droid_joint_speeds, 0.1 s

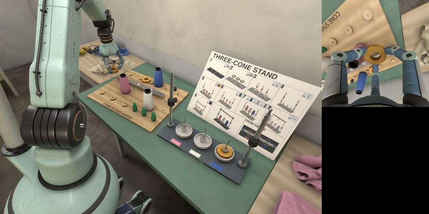R joints -33 25 93 -7 53 11, 422 286 913, 1 1 -100, 90 44 1, 49, tips 0 -33 146, 27 16 146, -29 17 146. Torso joints 210. Base. Camera -157 -409 1397, 62 42 -66, 55 -84 -1

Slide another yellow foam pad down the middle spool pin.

[0.36, -0.29, 0.18, 0.06, 0.13, -0.58, 0.76, 0.000, 0.000, 0.000, 0.000, 0.000, 0.000, 0.000, 0.000, 0.000, 0.000, 0.000, 0.000, 0.00]
